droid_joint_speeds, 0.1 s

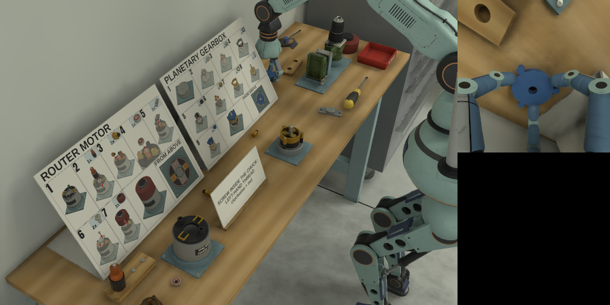R joints 4 48 74 1 50 -105, 586 -49 27, -1 0 -100, -17 99 0, 54, tips 0 -37 141, 30 17 137, -30 17 138. Torso joints 256. Base. Camera -172 1388 1086, 40 -64 -66, -84 -54 0

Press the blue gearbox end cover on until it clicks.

[0.01, -0.35, 0.00, 0.00, 0.34, 0.19, 0.73, 0.000, 0.000, 0.000, 0.000, 0.000, 0.000, 0.000, 0.000, 0.000, 0.000, 0.000, 0.000, 0.00]
